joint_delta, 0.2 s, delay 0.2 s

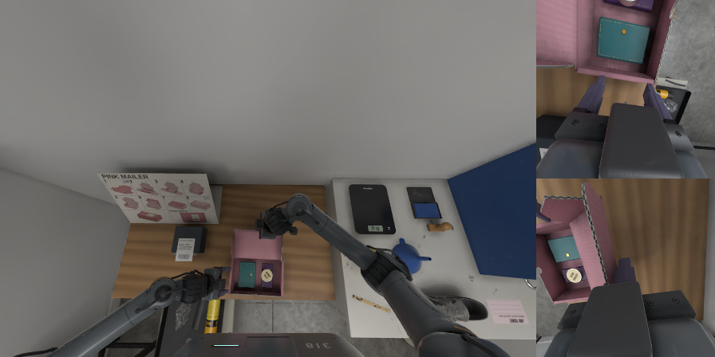R joints 19 15 -52 97 -74 -55 42, 313 31 947, 2 31 -95, 100 -5 0, 0. L joints -25 50 -41 117 -31 -43 -6, 118 172 876, 0 -30 -95, -100 6 -2, 70. Torso joints 640. Base. Head 0 69. Camera 216 0 1747, 36 0 -93, 0 -100 0

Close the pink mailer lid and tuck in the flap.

R520521453554472509585500 L499498497498512496490499 B500500500 E500500
